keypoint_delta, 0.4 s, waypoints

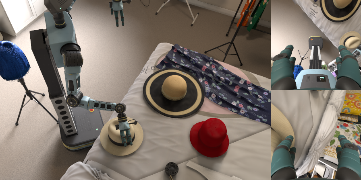R 0 1390 623, 20 55 -81, 13 -84 -53, 112, tips 18 -66 131, 19 66 131, -19 66 131, -19 -65 131. L -81 951 1295, 0 100 0, 32 0 -95, 112, tips 19 66 131, 19 -66 131, -19 -66 131, -19 66 131. Camera 2389, 3 80 60, 100 -4 0

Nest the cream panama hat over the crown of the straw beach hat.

R490500543498501500498501500t500500500i500500500m500500500r500500500 L500500500501500500500500500
